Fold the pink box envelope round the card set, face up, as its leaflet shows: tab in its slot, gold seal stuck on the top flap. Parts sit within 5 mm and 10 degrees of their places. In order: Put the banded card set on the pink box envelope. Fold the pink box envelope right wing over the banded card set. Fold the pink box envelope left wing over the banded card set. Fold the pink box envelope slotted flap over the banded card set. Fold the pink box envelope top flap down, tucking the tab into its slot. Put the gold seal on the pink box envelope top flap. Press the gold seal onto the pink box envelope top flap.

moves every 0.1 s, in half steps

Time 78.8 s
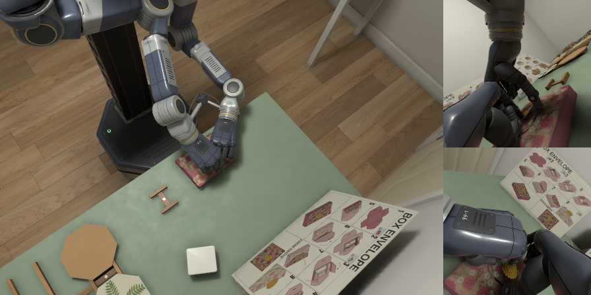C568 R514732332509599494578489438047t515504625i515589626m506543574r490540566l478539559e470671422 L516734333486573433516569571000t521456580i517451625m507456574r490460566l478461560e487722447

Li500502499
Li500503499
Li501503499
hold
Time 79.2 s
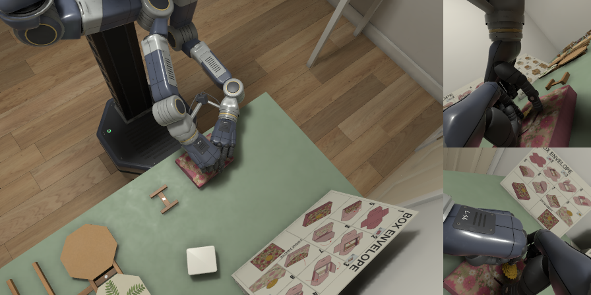C568 R514732332509599494578489438047t515504625i515589626m506543574r490540566l478539559e470671422 L516734333486573433516569571000t521456580i517452625m507456574r490460566l478461560e487722447

hold
R496492498 Li500504499
R492482495
R487472491 L500502502i500503499
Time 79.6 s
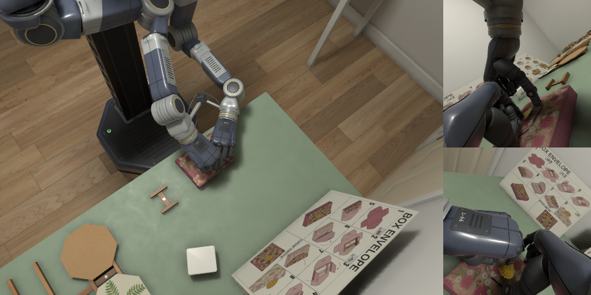C568 R513729331509599494578489439047t515504625i515589626m506543574r490540566l478539559e470670422 L516734333486573433516569571000t521456580i517452624m507456574r490460566l478461560e487722447

R479466484500498498500e511486491 L500500502
R466462477497490492500e509502483 L500494502
R448458470492482481500e505530470 L500488502
R419462461488472471500e505556442 L494482501
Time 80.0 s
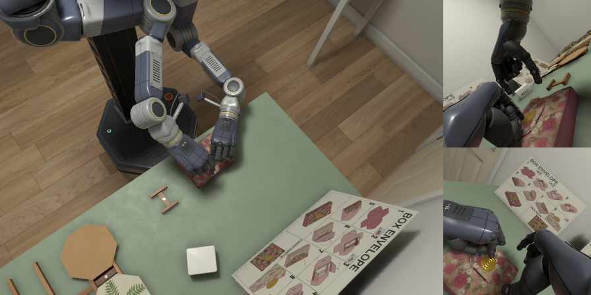C568 R506722326516598491581482445047t515504625i515589626m506543574r490540566l478539559e472672419 L517733333486573433516568571000t521456580i517454624m507456574r490460566l478461560e487723447

R395468455487466465500e506570404 L488480503i500499500
R382478452485464461500e503574370 L484490505
R379492454485464461500e489572347 L485498509
R391502461487466467500e474562351 L489506507
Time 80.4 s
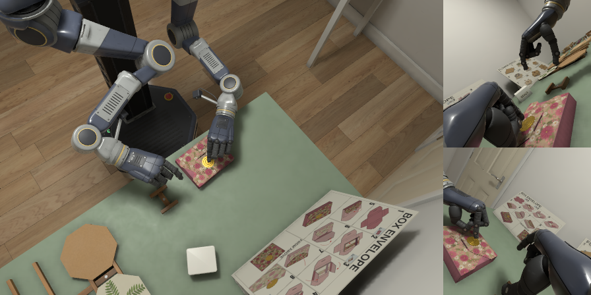C568 R480716315547587488583451474047t515504625i515589626m506543574r490540566l478539559e471687393 L514731334486573433516568571000t521456580i518455624m507456574r490460566l478461560e488723450

R408506470488472471500e454560380 L494512503
R432506478492480479500e434570428 L498514502
R453506488495486488500e426574472 L498514502
R476506498499494492500e451546492 L500512504
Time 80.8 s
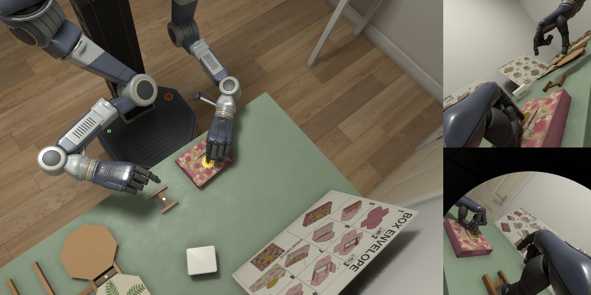C568 R468717311560580490579440489047t515504625i515589626m506543574r490540566l478539559e458702376 L513734334486573433516568571000t521456580i518454624m507456574r490460566l478461560e488723451

Re484514499 L500508504
R500500500502500500500 L500510502i499498501
Li499498501
R500500500500500500500 Li500498501
hold
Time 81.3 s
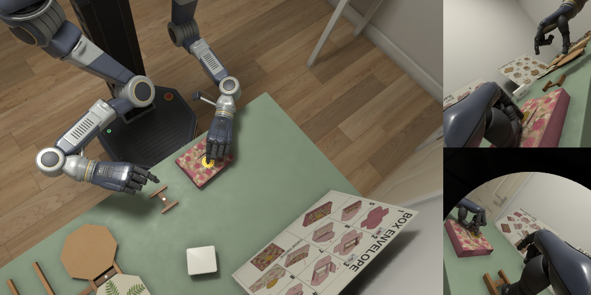C568 R467717311561579491578439489047t515504625i515589626m506543574r490540566l478539559e456704376 L513734335486573433516569571000t521456580i517451625m507456574r490460566l478461560e488723452

hold
Li500501500
Li500502499
L498508500
L498510500
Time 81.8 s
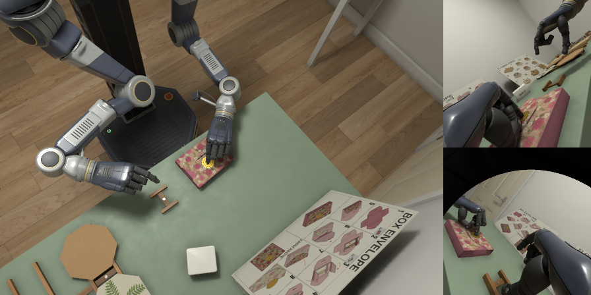C568 R467717311561579491578439489047t515504625i515589626m506543574r490540566l478539559e456704376 L513734335486573433516569571000t521456580i517450625m507456574r490460566l478461560e488723452

hold
L500510500i500503499
hold
Li500504499
hold
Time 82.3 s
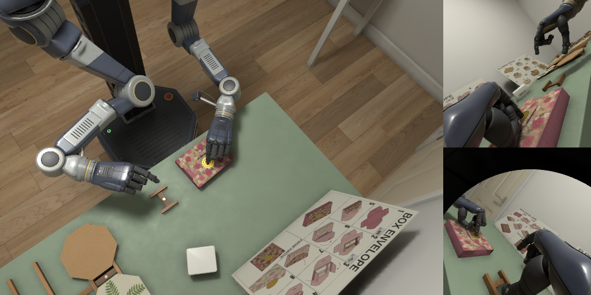C568 R467717311561579491578438489047t515504625i515589626m506543574r490540566l478539559e456704376 L513734335486573433516569571000t521456580i517450625m507456574r490460566l478461560e488723452

Li501504499
Li501504498
Li501505498
L500506500
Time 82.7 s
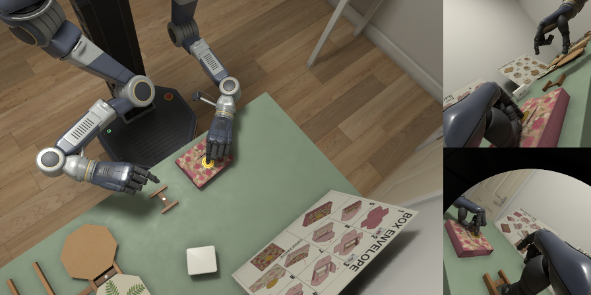C568 R467717311561579491578439489047t515504625i515589626m506543574r490540566l478539559e456704376 L513734334486573433516569571000t521456580i517451625m507456574r490460566l478461560e488723451

L500500502i501506498
L498496502i501506498
L498490502
L500482502i501506498
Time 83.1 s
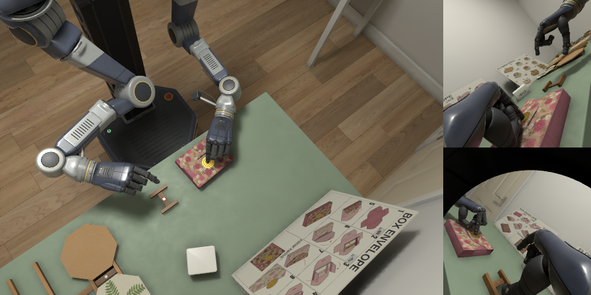C568 R467717311561579491578439489047t515504625i515589626m506543574r490540566l478539559e456704376 L513733334486573433516568571000t521456580i518455624m507456574r490460566l478461560e488723452

L502476504
L509470515500498500500i499497501
L523464534502492500500
L539462560504488500500
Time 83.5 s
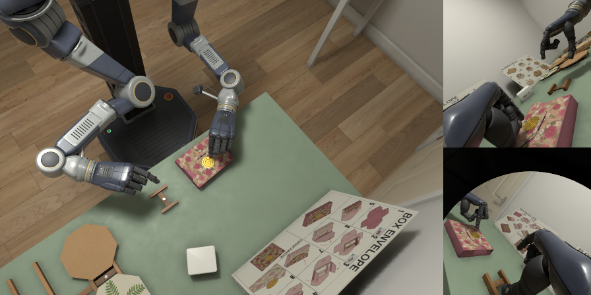C568 R467717311561579491578439489047t515504625i515589626m506543574r490540566l478539559e456704376 L516727338488574434514568572000t521456580i518455624m507456574r490460566l478461560e489723454

L551462585506486501500e520494568
L560466599506484499500e523488584
L559472605506482499500e517482586
L556480599506484501500e506478577
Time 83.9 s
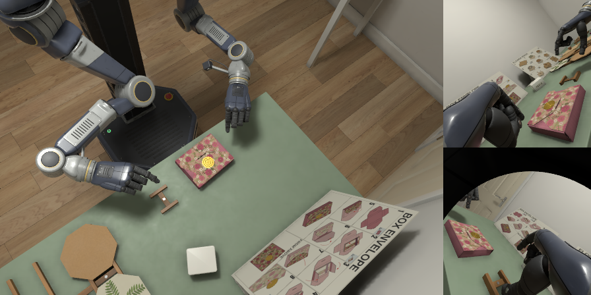C568 R468717311561579491578438489047t515504625i515589626m506543574r490540566l478539559e456704376 L528720356495576436506565576000t521456580i518455624m507456574r490460566l478461560e493720471

L547486584504486500500e499478560
L537490565502488500500
L524494546502492500500
L514496529
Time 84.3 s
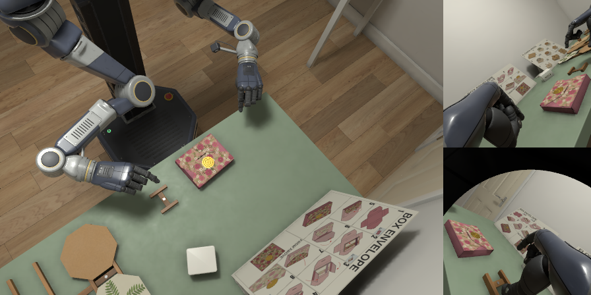C568 R468717311561579491578439489047t515504625i515589626m506543574r490540566l478539559e456704376 L538717373501578438498562578000t521456580i518455624m507456574r490460566l478461560e492716482

hold
hold
hold
Lt500500503i499495502m500500501
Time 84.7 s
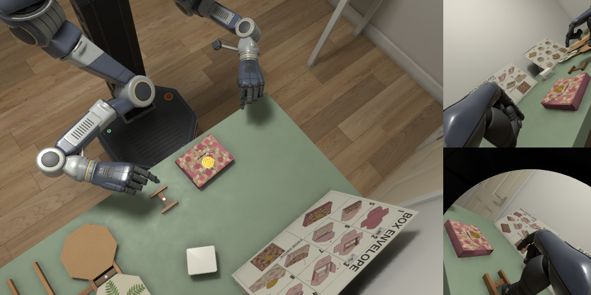C568 R468717311561579491578439489047t515504625i515589626m506543574r490540566l478539559e456704376 L539717375502578438498562578000t521456580i518454624m507456574r490460566l478461560e492716483

Lt499501516i499486504m499499512r500501505l500501501
Lt497517537i498463505m498490532r500498526l501503514
Lt495545539i503450500m498461545r498471551l499490538
Lt495551524i503463498m498441535r497443547l494457546
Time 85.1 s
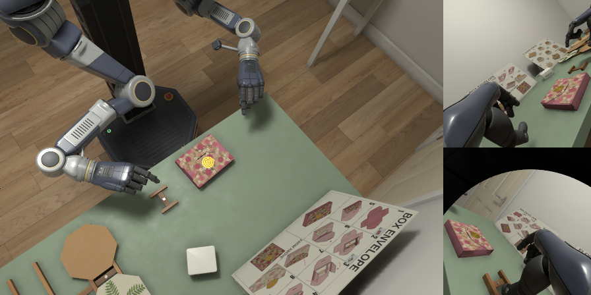C568 R468717311561579491578439489047t515504625i515589626m506543574r490540566l478539559e456704376 L539717375502578438498562578048t517485623i518412628m504432618r488446610l477459590e492716483

Lt497537506i504476496m500451516r497444525l494436525
Lt499517498i503487496m500478501r500463503l496448502
Lm500492499r501484498l500479495
Lr501492499l500494497
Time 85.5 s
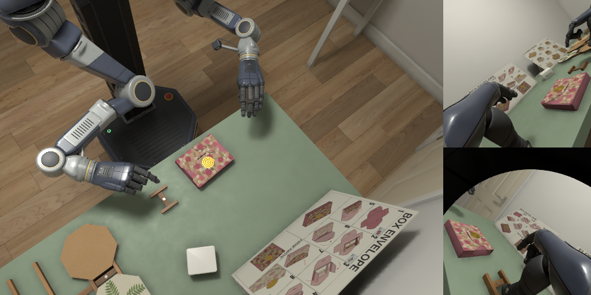C568 R468717311561579491578439489047t515504625i515589626m506543574r490540566l478539559e456704376 L539717375502578438498562578096t515512623i521398625m504395625r487395622l473400604e492716482

Li500496499l500496498
Lr500499500l500497498
Ll500498499
hold
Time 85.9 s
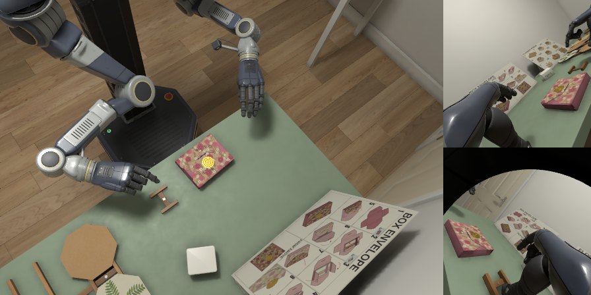C568 R468717311561579491578439489047t515504625i515589626m506543574r490540566l478539559e456704376 L539717375502578438498562578096t515512623i521394624m504394625r488393622l472396602e492716483

hold
hold
hold
hold
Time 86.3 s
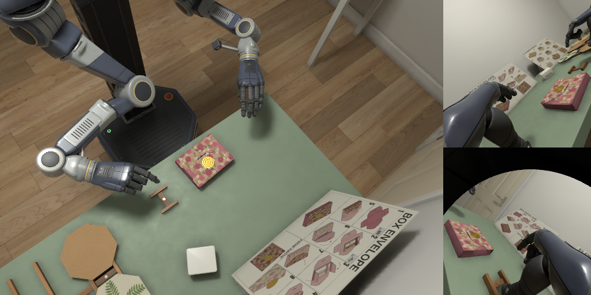C568 R468717311561579491578439489047t515504625i515589626m506543574r490540566l478539559e456704376 L539717375502578438498562578096t515512623i521394624m504394625r488393622l472396602e492716483

hold
hold
hold
hold
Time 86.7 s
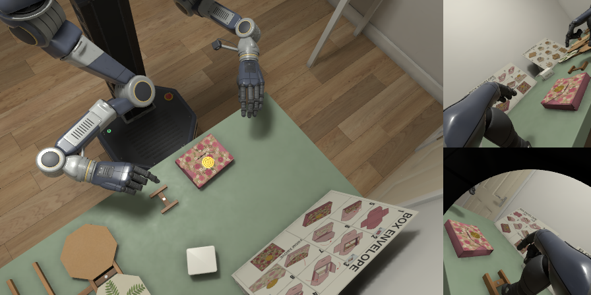C568 R468717311561579491578439489047t515504625i515589626m506543574r490540566l478539559e456704376 L539717375502578438498562578096t515512623i521394624m504394625r488393622l472396602e492716483

done
